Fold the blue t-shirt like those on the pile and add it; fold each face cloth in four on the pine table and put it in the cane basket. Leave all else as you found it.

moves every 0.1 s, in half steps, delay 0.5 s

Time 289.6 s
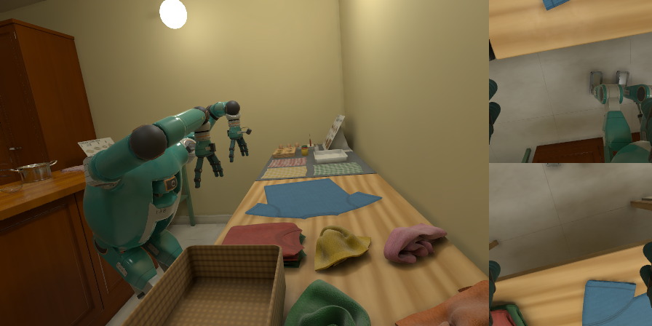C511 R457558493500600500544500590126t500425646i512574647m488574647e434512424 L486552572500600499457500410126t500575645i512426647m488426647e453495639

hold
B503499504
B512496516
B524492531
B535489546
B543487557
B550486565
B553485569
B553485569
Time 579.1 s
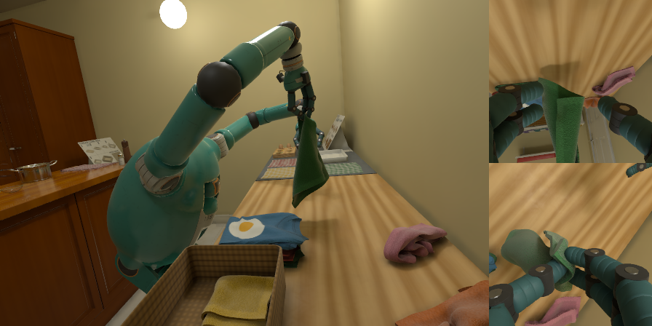C511 R546509461520593532582466547000t500488645i512503646m488504647e487485393 L563543519496570428596483478050t500534645i512467647m488467647e508512608

hold
hold
hold
hold
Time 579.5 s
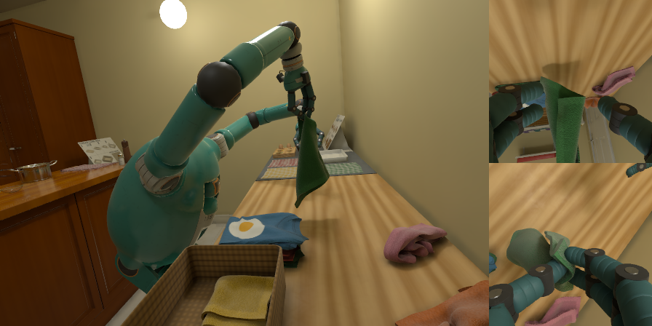C511 R546509461520593532582466547000t500488645i512503646m488504647e487485393 L563543519496570428596483478050t500534645i512467647m488467647e508512608

hold
hold
hold
hold
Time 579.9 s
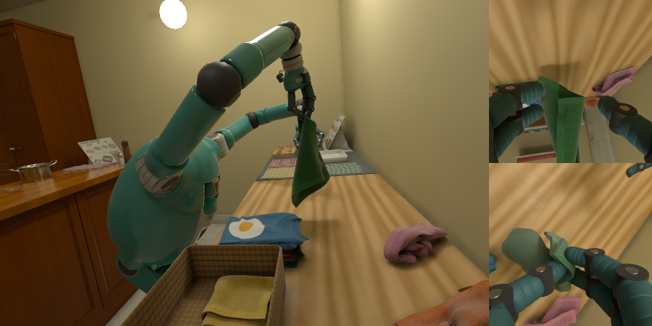C511 R546509461520593532582466547000t500488645i512503646m488504647e487485393 L563543519496570428596483478050t500534645i512467647m488467647e508512608

R502498501500512500500
R504498502500522500500e504502502
R505498502500526500500
R508498501500530500500
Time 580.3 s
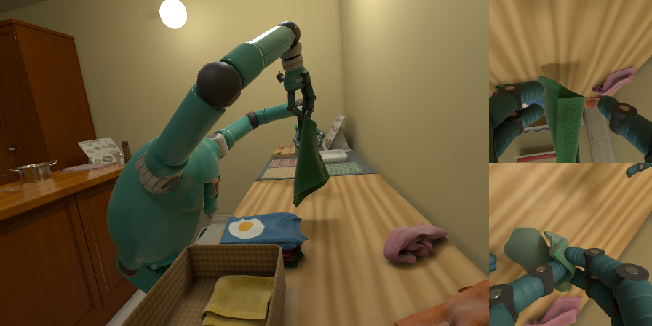C511 R546509461520593532582466547000t500488645i512503646m488504647e487485393 L563543519496570428596483478050t500534645i512467647m488467647e508512608

R505496502500532500500e501496507
R505498502500532500500
R508500501500534500500
R507498503500536500500e503494512
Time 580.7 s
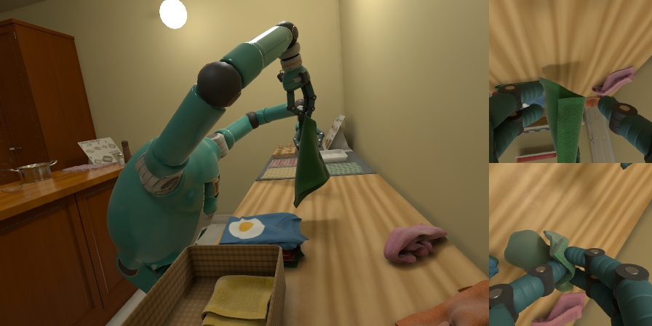C511 R547509461525593528588466533000t500488645i512503646m488504647e488485394 L563543519496570428596483478050t500534645i512467647m488467647e508512608

R507496503500538500500e510502516
R507496503500538500500e512500518
R507498503500538500500
R507498503500538500500
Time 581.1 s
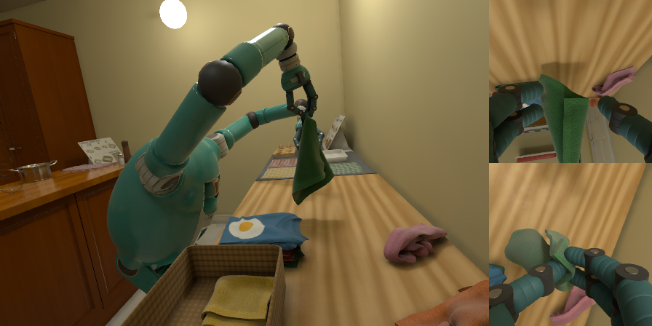C511 R549508462531593522593466513000t500488645i512503646m488504647e488484396 L563543519495570429596483478050t500534645i512467647m488467647e508512608

R510498502500538500500
R509496504500538500500
R507496503500538500500
R507498503500538500500
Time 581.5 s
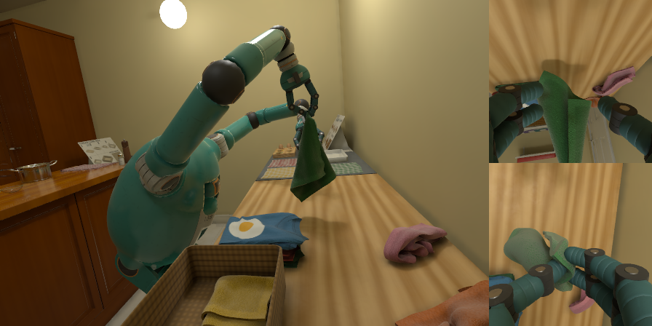C511 R550507462536593512593466486000t500488645i512502646m488504647e490483400 L563542519496570429596483478050t500534645i512467647m488467647e508512608

R508498501500536500500
R507498503500532500500
R507496503500530500500e498486528
R508498501500530500500
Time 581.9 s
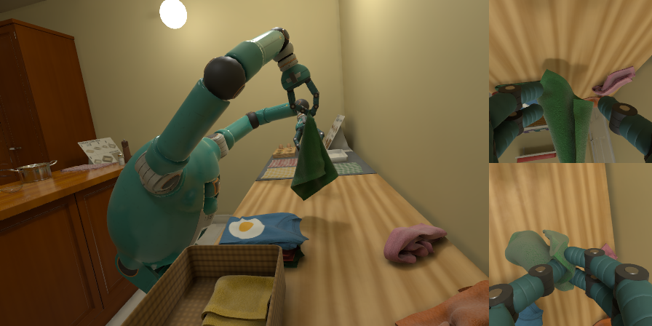C511 R552507463538592500583466457000t500488645i512502646m488504647e490480405 L563543519496570429596483478050t500534645i512467647m488467647e508512608

R505498502500528500500
R505498502500524500500
R504498502500514500500
hold
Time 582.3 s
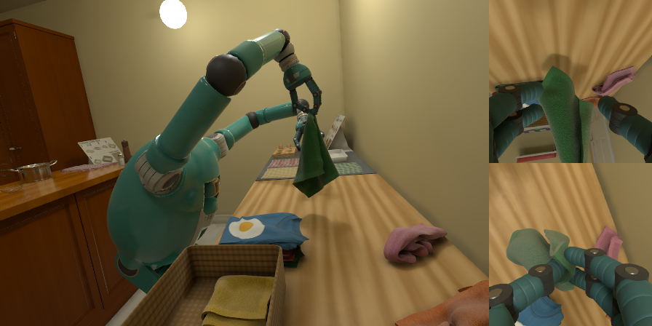C511 R554506463537593492572466439000t500488645i512502646m488504647e491478411 L563543519496570429596483478050t500534645i512467647m488467647e508512608

hold
hold
hold
hold
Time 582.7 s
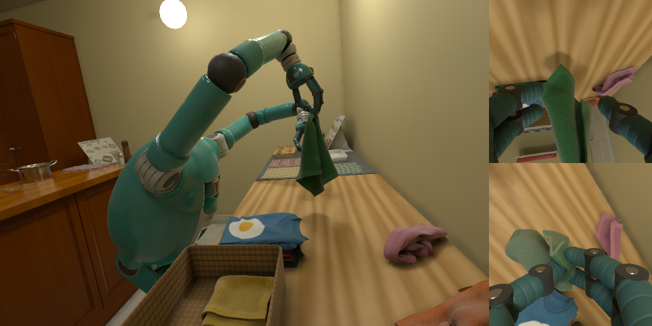C511 R555506463535593486560466428000t500488645i512502646m488504647e491477416 L563543520496570428596483478050t500534645i512467647m488467647e508512608

R500500500500502500500
hold
hold
hold
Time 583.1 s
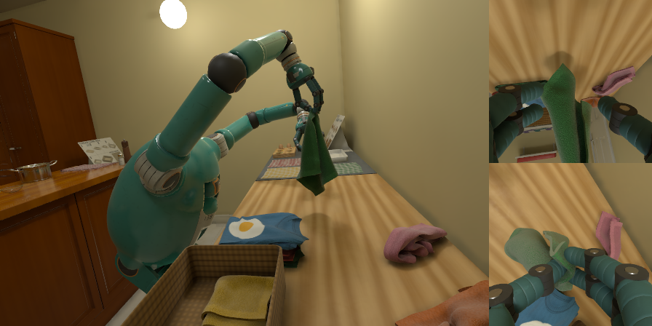C511 R555506463535593486560466428000t500488645i512502646m488504647e491477416 L563543519496570429596483478050t500534645i512467647m488467647e508512608

hold
hold
hold
hold
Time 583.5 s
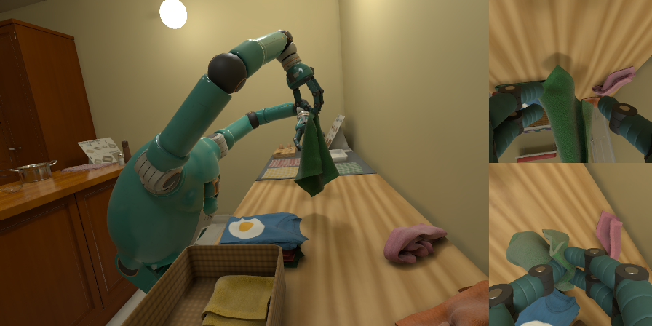C511 R555506463535593485560466428000t500488645i512502646m488504647e491477416 L563543519496570428596483478050t500534645i512467647m488467647e508512608

hold
hold
hold
hold
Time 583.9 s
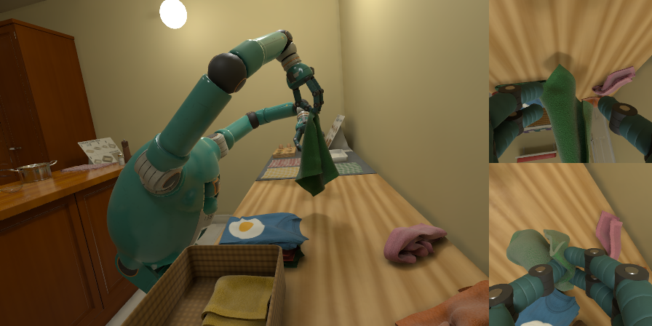C511 R555506463535592485560466428000t500488645i512502646m488504647e491477416 L563543519496570428596483478050t500534645i512467647m488467647e508512608

hold
hold
hold
hold
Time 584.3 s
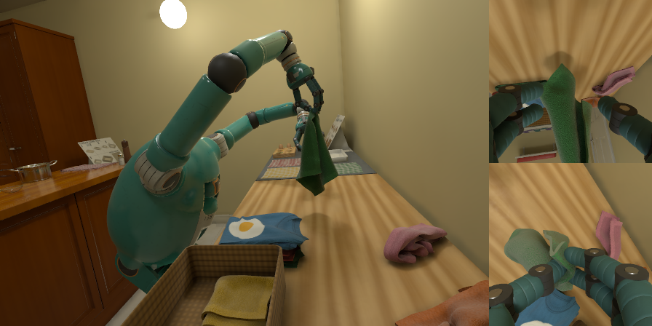C511 R555506463535592485560466428000t500488645i512502646m488504647e491477416 L563543519496570428596483478050t500534645i512467647m488467647e508512608

hold
hold
hold
hold
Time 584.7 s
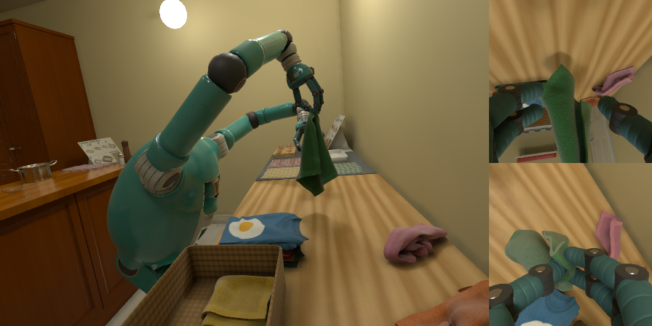C511 R555506463535592485560466428000t500488645i512502646m488504647e491477416 L563543519496570428596483478050t500534645i512467647m488467647e508512608

hold
hold
hold
L501502483497500503500t500495500i500505500m500505500
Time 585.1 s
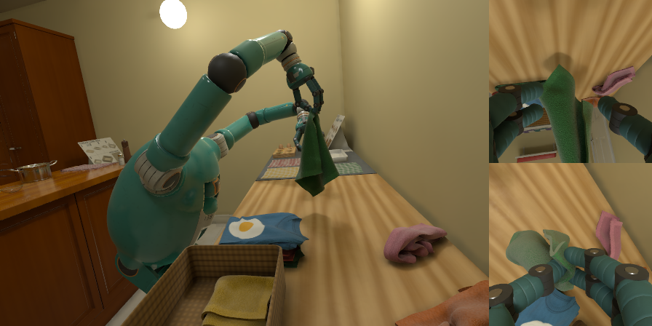C511 R555506463535592485560466428000t500488645i512502646m488504647e491477416 L563543519496570429596483478050t500534645i512467647m488467647e508512608

L502504466493498506500
L502506452490498507500t500495500i500505500m500505500
L500506445488498508500t500495500i500505500m500505500
L504506438487498509500t500492498i500506498m500506498
L504508434487498509500t500498500i500502500m500503500e530502472
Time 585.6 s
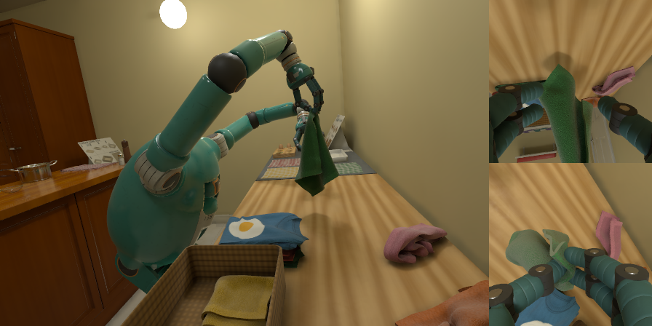C511 R555506463535592485560466428000t500488645i512502646m488504647e491477416 L563543518495569428596484478049t500533645i512468647m488468647e508512608

L503508429484498510500t500493498i500506499m500506499
L501508428484498510500t500502501i500499501m500499501
L503508429486496511500
L504508432487496509500
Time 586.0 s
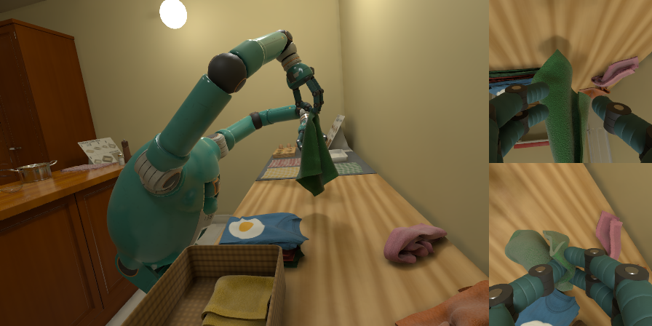C511 R555506463535592485560466428000t500488645i512502646m488504647e491477416 L563544506492562422597488480035t500526645i512475646m488474646e514513603

L505508436487498509500m500499500
L501506444487498509500
L502506452489498506500
L502504461491498505500
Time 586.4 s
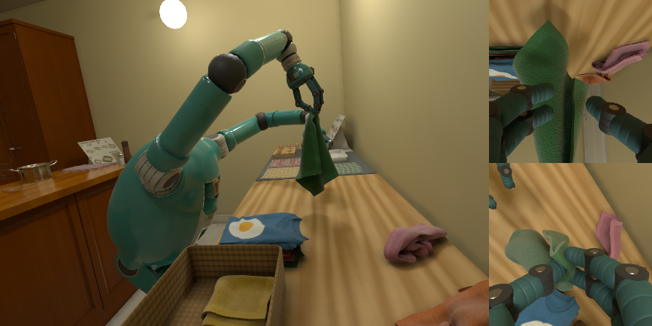C511 R555506463535592485560466428000t500488645i512502646m488504647e491477417 L564545490489553416598494483031t500525645i512476646m488476647e522515596

L501502478
hold
L500500500
hold
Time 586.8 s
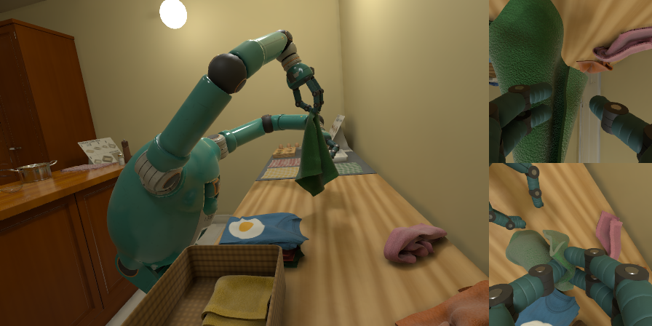C511 R555506463535592485560466428000t500488645i512502646m488504647e491477417 L564547477487544411599499485034t500526646i512475647m488475647e528519589

L499502497
L495508491
L492514483
L491516476
L491518472e510500483
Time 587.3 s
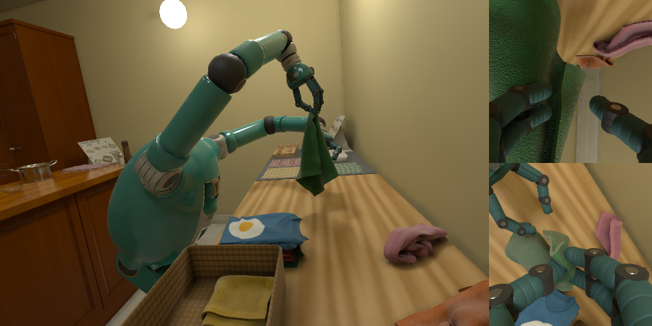C511 R555506463535592485560466428000t500488645i512502646m488504647e491477417 L565547474487542410599500485034t500526646i512475647m488475647e529520588

L492518470e511500481
L494516469e512502477
L497516472
L501510478
